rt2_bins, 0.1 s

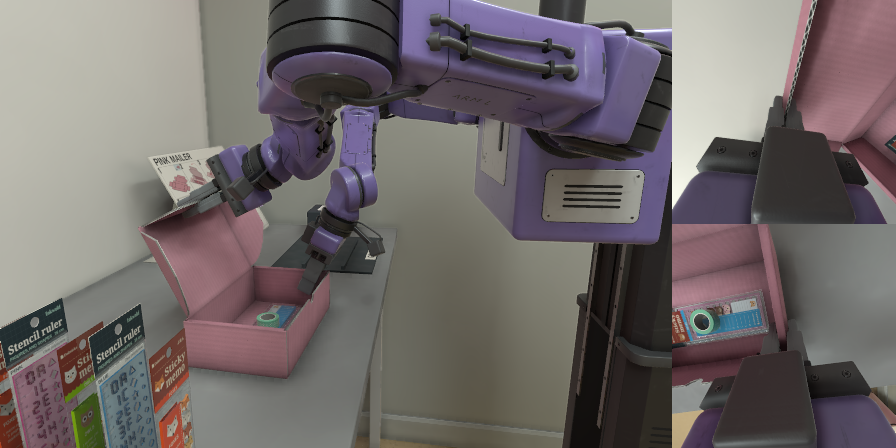R 438 -71 45, 42 -3 -91, -8 -100 0, 13. L 594 69 221, 89 -7 -45, -45 3 -89, 6. Base. Camera 267 735 358, 14 -96 -23, -99 -14 -1

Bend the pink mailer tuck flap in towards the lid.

0 128 128 128 128 128 128 235 123 128 130 129 135 128 255 128 128 128
